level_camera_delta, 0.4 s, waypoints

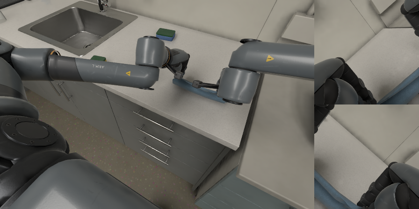R 225 424 394, 11 97 21, 41 -23 88, 0, tips 16 37 125, 24 50 125, 6 49 125, -14 43 56. L 87 418 475, 15 97 18, -62 23 -75, 0, tips 14 -40 124, 23 -46 123, 6 -50 125, -14 -43 56. Camera 490, 0 79 62, 100 0 0

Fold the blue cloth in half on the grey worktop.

R518474530486500507500t504532485i499484493m500487492r500500500 L518470529488500509500t507469486i499512494m500514492r500501501
